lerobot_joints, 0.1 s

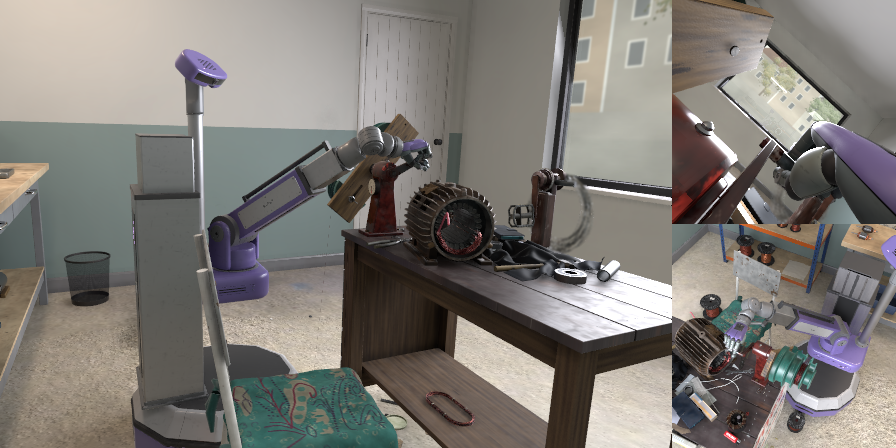R joints 51 123 103 60 -70 -51, 569 -350 1011, 65 2 -76, 75 10 65, 0, tips 17 48 121, 16 58 121, 6 34 72, -8 29 64, -17 31 56. Torso joints 275. Camera -340 -1652 1130, 42 89 -19, 91 -42 3
{"j1.pos": 51.3, "j2.pos": 122.9, "j3.pos": 102.5, "j4.pos": 59.5, "j5.pos": -70.0, "j6.pos": -50.7, "grip.pos": 0, "thumb_x.pos": 17.3, "thumb_y.pos": 48.0, "thumb_z.pos": 120.7, "index_x.pos": 16.4, "index_y.pos": 57.8, "index_z.pos": 121.4, "middle_x.pos": 6.4, "middle_y.pos": 34.1, "middle_z.pos": 71.8, "ring_x.pos": -7.8, "ring_y.pos": 29.0, "ring_z.pos": 63.8, "little_x.pos": -16.9, "little_y.pos": 31.4, "little_z.pos": 56.2, "t1.pos": 274.6}

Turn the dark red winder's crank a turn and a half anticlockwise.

{"j1.pos": 50.8, "j2.pos": 119.3, "j3.pos": 86.9, "j4.pos": 58.6, "j5.pos": -69.3, "j6.pos": -52.4, "grip.pos": 0, "thumb_x.pos": 19.9, "thumb_y.pos": 78.5, "thumb_z.pos": 101.3, "index_x.pos": 22.7, "index_y.pos": 25.8, "index_z.pos": 105.8, "middle_x.pos": 7.0, "middle_y.pos": 33.1, "middle_z.pos": 70.7, "ring_x.pos": -8.1, "ring_y.pos": 28.9, "ring_z.pos": 62.8, "little_x.pos": -16.4, "little_y.pos": 31.2, "little_z.pos": 57.5, "t1.pos": 274.1}
